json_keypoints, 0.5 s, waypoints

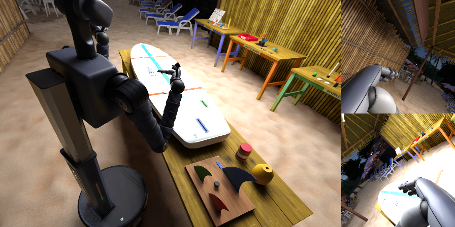R 488 -71 453, 15 98 -10, 99 -15 -1, 96, tips 15 -12 123, 21 106 124, 4 106 125, -13 107 122, -28 104 102. L 427 481 594, 80 58 -16, 48 -78 -40, 96, tips 15 12 123, 21 -106 124, 4 -106 125, -13 -107 122, -28 -104 102. Base. Camera -280 -642 895, 64 42 -64, 61 -79 9
{"right": {"points": [470.2, -188.9, 464.7, 430.4, -62.2, 453.3, 545.1, -79.3, 452.4], "thumb": [14.9, -12.0, 123.1], "index": [21.1, 105.6, 124.2], "middle": [3.9, 106.3, 125.3], "ring": [-12.5, 106.7, 121.6], "little": [-28.1, 104.4, 102.2]}, "left": {"points": [330.8, 411.8, 613.4, 454.8, 436.3, 571.1, 398.6, 526.5, 617.6], "thumb": [15.0, 12.0, 123.1], "index": [21.1, -105.6, 124.2], "middle": [4.0, -106.2, 125.3], "ring": [-12.6, -106.9, 121.5], "little": [-28.2, -104.4, 102.2]}, "base": [0.0, 0.0, 0.000]}

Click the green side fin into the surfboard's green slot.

{"right": {"points": [470.2, -189.1, 464.5, 430.4, -62.4, 453.2, 545.1, -79.5, 452.3]}, "left": {"points": [331.3, 410.9, 613.2, 455.3, 435.4, 571.0, 399.1, 525.6, 617.4]}, "base": [0.0, 0.0, -0.305]}
